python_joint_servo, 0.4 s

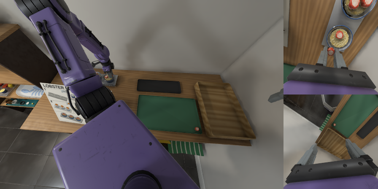R joints 152 30 50 92 -4 -111 79, 467 -160 1278, 0 0 -100, 0 100 0, 94. L joints 170 46 -57 108 -20 -35 -68, 250 608 925, 0 0 -100, 58 81 0, 23. Torso joints 819. Base. Head 49 60. Camera 94 51 1517, 33 37 -87, 75 -66 0
right.servo_j([2.654, 0.532, 0.880, 1.601, -0.072, -1.942, 1.376])
right.gripper.move(0.094)
left.servo_j([2.962, 0.807, -0.991, 1.881, -0.341, -0.607, -1.196])
left.gripper.move(0.023)
torso.move(0.819)
base.move(0.000, 0.000, 0.000)
head.move(0.849, 1.050)

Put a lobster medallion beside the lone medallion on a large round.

right.servo_j([2.656, 0.532, 0.879, 1.601, -0.070, -1.944, 1.378])
left.servo_j([2.915, 0.839, -1.014, 1.800, -0.230, -0.617, -1.327])
left.gripper.move(0.018)
head.move(0.846, 1.049)
